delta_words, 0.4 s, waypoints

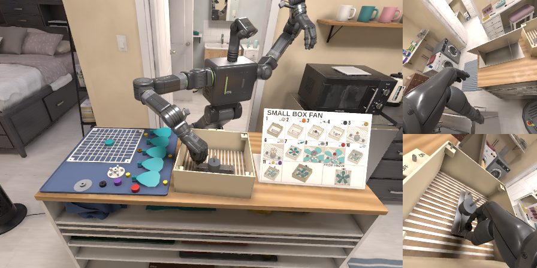R 2 591 707, 0 100 0, 94 0 -35, 9, tips 16 31 124, 16 65 125, 6 45 63, -10 42 56, -22 41 51. L 500 198 1159, 0 100 0, -40 0 92, 96, tips 15 12 123, 21 -106 124, 4 -106 125, -13 -107 122, -28 -104 102. Base. Camera 640, 2 55 84, 100 -3 0

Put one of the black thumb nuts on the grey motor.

R down 10 cw 1 close 9t502511496i501489497m500500501r500501500l501499501 L right 0 tipaway 0 B500500500
